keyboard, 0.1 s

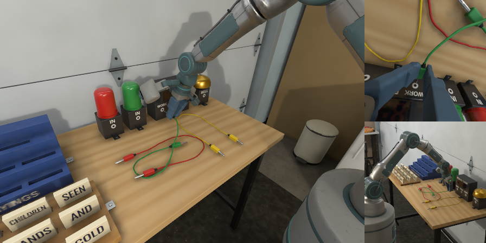R -34 411 678, -30 94 17, -74 -12 -66, 13. Base. Camera 471, 2 55 84, 100 -4 0

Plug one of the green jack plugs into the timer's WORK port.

> a3 w4 x13
